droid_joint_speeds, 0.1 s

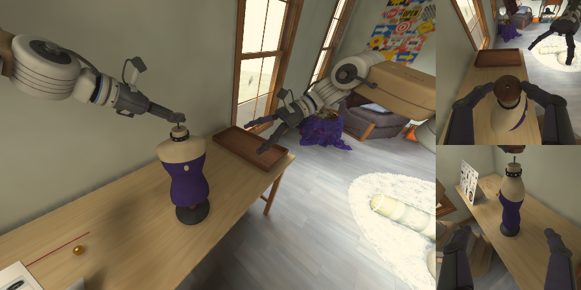R joints 107 26 -91 53 -69 57 133, 499 -113 400, -7 82 -56, 100 7 -2, 126, tips 0 -75 146, 0 74 147. L joints 121 45 -87 111 -54 4 -148, 490 121 474, 57 -59 -57, -72 -70 0, 44, tips 0 29 146, 0 -32 146. Torso joints 519. Base. Camera 109 0 645, 81 0 -58, 0 -100 0

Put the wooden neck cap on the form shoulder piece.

[0.00, 0.00, 0.00, 0.00, 0.00, 0.00, 0.00, 0.00, 0.000, 0.000, 0.000, 0.000, 0.000, 0.000, -0.05, -0.02, -0.01, 0.00, 0.03, -0.05, -0.01, 0.77, 0.000, 0.000, 0.000, 0.000, 0.000, 0.000, 0.000, 0.000, 0.000, 0.00]
